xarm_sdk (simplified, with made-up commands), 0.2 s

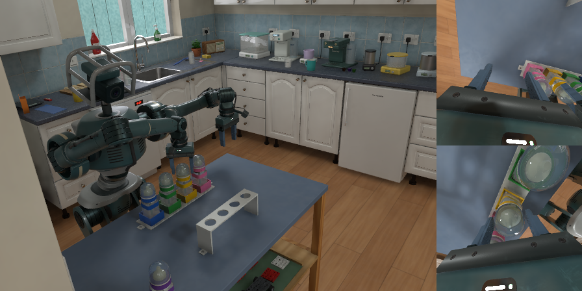R 285 140 139, 0 0 -100, -76 -65 0, 66. L 350 370 207, 0 1 -100, 3 -100 -1, 70. Base. Camera 1288 -745 867, -61 67 -42, 76 65 -6
right.set_servo_cartesian([284.6, 140.2, 139.3, -180.0, -0.3, -49.8])
right.set_gripper_position(509)
left.set_servo_cartesian([350.0, 369.7, 207.3, -179.6, 0.0, 1.9])
left.set_gripper_position(543)
base.move(0.0, 0.0, 0.0)

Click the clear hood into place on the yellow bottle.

right.set_servo_cartesian([284.6, 140.3, 138.9, -180.0, -0.3, -49.8])
right.set_gripper_position(557)
left.set_servo_cartesian([350.0, 369.5, 207.8, -179.7, 0.0, 1.9])
